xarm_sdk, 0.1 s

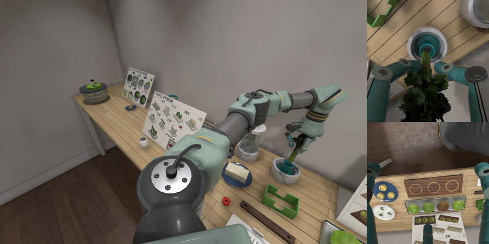R 374 -257 1302, 0 0 -100, 0 100 0, 142, tips 0 -82 147, 71 41 147, -71 41 147. L 603 456 1047, -1 0 -100, -48 88 1, 24, tips 0 19 145, 19 -9 145, -18 -10 145. Base. Head 80 34. Camera 43 87 1496, 14 81 -56, 99 -17 -1
right.set_servo_cartesian([373.9, -256.8, 1302.0, 180.0, -0.1, 180.0])
right.set_gripper_position(850)
right.move_thumb(0.0, -81.8, 146.7)
right.move_index(70.7, 40.8, 146.7)
right.move_middle(-70.7, 40.8, 146.7)
left.set_servo_cartesian([603.3, 456.3, 1047.0, 179.7, -0.3, -151.6])
left.set_gripper_position(145)
left.move_thumb(0.0, 19.3, 144.7)
left.move_index(18.5, -9.2, 145.1)
left.move_middle(-18.0, -9.7, 144.9)
base.move(0.0, 0.0, 0.0)
head.move(80.1, 34.3)

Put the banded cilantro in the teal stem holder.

right.set_servo_cartesian([372.8, -256.7, 1302.4, 180.0, -0.1, 180.0])
left.set_servo_cartesian([608.3, 454.7, 1047.3, 179.7, 0.2, -151.6])
left.set_gripper_position(56)
left.move_thumb(0.0, 16.0, 143.5)
left.move_index(16.1, -6.9, 144.1)
left.move_middle(-15.1, -7.6, 144.1)
head.move(80.0, 34.4)
